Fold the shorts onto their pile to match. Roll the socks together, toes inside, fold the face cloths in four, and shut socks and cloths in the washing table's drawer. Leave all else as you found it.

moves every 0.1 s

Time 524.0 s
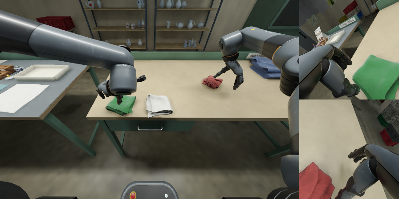C545 R619587379492599514580514441096t517487622i529606624m506607625r482607621e595530300 L460584335484598514575521437053t517488623i527418625m506418625r484418621e413502283 E500545

hold
hold
hold
hold
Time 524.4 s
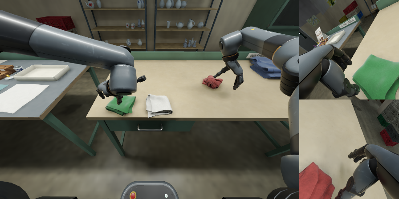C545 R619587379492599514580514441096t517487622i529606624m506607625r482607621e595530300 L460584335484598514575521437053t517488623i527418625m506418625r484418621e413502283 E500545

R500500500 L499500500
L499500500
hold
hold
B501500500
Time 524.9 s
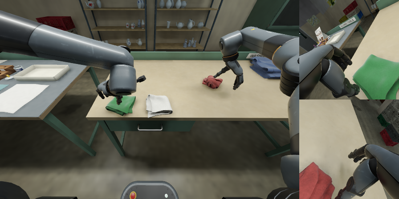C545 R619587379492599514580514441096t517487622i529606624m506607625r482607621e595530300 L459584335484598514575521437053t517488623i527418625m506418625r484418621e413502283 E500545

B510500500
L500500500 B524500500
B536500500
B540500500
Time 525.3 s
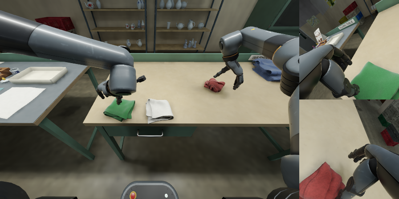C545 R619587379492599514580515441096t517487622i529606624m506607625r482607621e595530297 L459584335484598514575521437053t517488623i527418625m506418625r484418621e413502281 E500545

B535500500
B522500500
hold
hold
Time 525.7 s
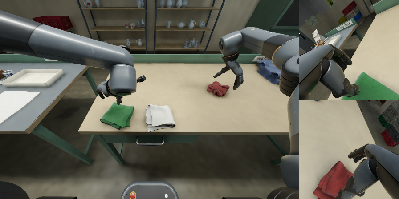C545 R619587379492599514580514441096t517487622i529606624m506607625r482607621e595530299 L459584335484598513575521437053t517488623i527418625m506418625r484418621e413502283 E500545

hold
hold
hold
hold
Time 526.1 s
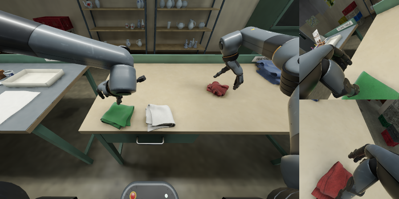C545 R619587379492599514580514441096t517487622i529606624m506607625r482607621e595530299 L459584335484598513575521437053t517488623i527418625m506418625r484418621e413502283 E500545

hold
hold
hold
hold
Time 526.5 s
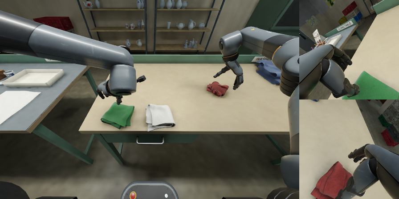C545 R619587379492599514580514441096t517487622i529606624m506607625r482607621e595530300 L459584335484598514575521437053t517488623i527418625m506418625r484418621e413502283 E500545

R500505500
R499510500
R499513501499500499500
R499514502
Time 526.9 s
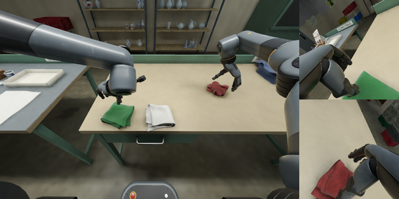C545 R619591380493599513580513441096t517487622i529606624m506607625r482607621e594532301 L459584335484598514575521437053t517488623i527418625m506418625r484418621e413502283 E500545

R500516501
R500515500500500499500
R499515500
R499515501499500499500
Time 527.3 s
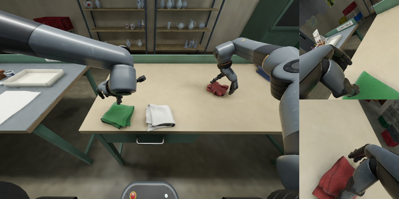C545 R618598380494599513580512441096t517487622i529606624m506607625r482607621e594535302 L459584335484598514575521437053t517488623i527418625m506418625r484418621e413502283 E500545

R499513502499500499500
R499511501
R500506500
hold
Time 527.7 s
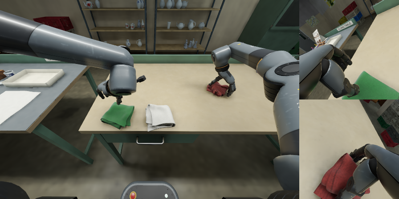C545 R618602380495599512580511441096t517487622i529606624m506607625r482607621e593538303 L459584335484598514575521437053t517488623i527418625m506418625r484418621e413502283 E500545

R500500500
hold
Rt500502501i500498501m500497500r500497500
Rt500508502i499492501m500492500r501492500
Rt500511502i499489501m500488500r501489500
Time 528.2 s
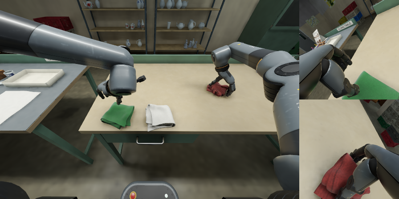C545 R618602381495599512580511441093t517491623i528600625m506602625r483601621e593538303 L459584335484598514575521437053t517488623i527418625m506418625r484418621e413502283 E500545

Rt500513501i499488500m500488500r501489500
Ri499489500m500488500r501489500
R500500499501500500500i499488500m500488500r501489500
Ri499488500m500488500r501489500
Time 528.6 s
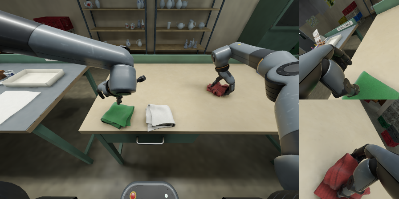C545 R618602380495599513580511441066t517503625i527585625m506586625r484587621e593538302 L459584335484598514575521437053t517488623i527418625m506418625r484418621e413502283 E500545

R500499500500500501500t500503498i499489500m500488500r501489500
R500499500500500501500t500509499i499489500m500488500r501489500
Rt500511500i500495500m500495500r501494500
R500500500t500512500i500495500m500495500r500494499
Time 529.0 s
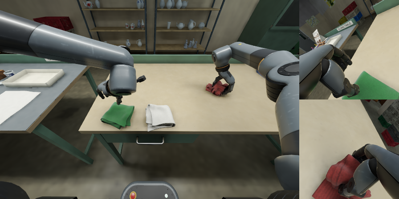C545 R618602380494599513580512441047t517511624i526574625m506575625r485576621e594537302 L459584335484598514575521437053t517488623i527418625m506418625r484418621e413502283 E500545

Rt500512500
R500500500501500501500t500511499i499491499m500495499r501492500
Rt502524495i499483496m500490498r501491500
Rt502529492i498479495m500487497r501491500
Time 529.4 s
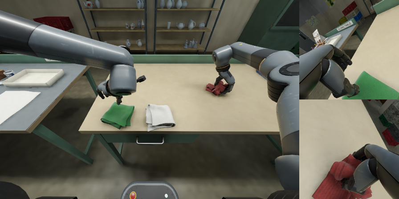C545 R618602381493599514580513441019t518529622i525562623m506567624r486567621e594537302 L459584335484598514575521437053t517488623i527418625m506418625r484418621e413502283 E500545

Rt502519495i499487497r501492500
Rt501505499i499493499m500494500r501492500
Rt500502500i500494499r501493500
R500500500500500501500t500500501i500495499r501494500
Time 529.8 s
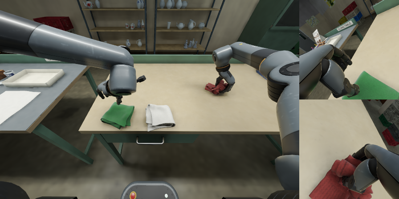C545 R618602381493599514580513441014t518530622i525560624m506561624r486559621e594537302 L459584335484598514575521437053t517488623i527418625m506418625r484418621e413502283 E500545

Rt500500501i500496500m500497500r500495500
Rt499500500
R500500499501500500500t500501500r500496499
Rm500497500
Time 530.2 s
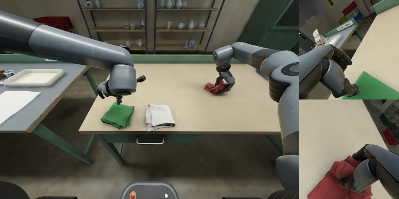C545 R618602380493599514580514441016t517527623i525559624m506560624r487555622e595537301 L459584335484598514575521437053t517488623i527418625m506418625r484418621e413502283 E500545

R500500500t500501500i500498500m500498500
R500500500500500501500r500498500
Rr500498500
Rm500498500r500498500
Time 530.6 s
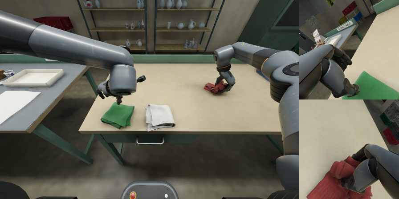C545 R618602380492599515580515441017t517525624i525559625m506559625r487554621e595537301 L459584335484598514575521437053t517488623i527418625m506418625r484418621e413502283 E500545

hold
hold
Ri500497500r500498499
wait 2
Ri500497499
Rt500503500m500498500r500498500
R500495500t500504500i500498499m500499500r500501500
R500489500t500506500i500501500m500501500r500505500
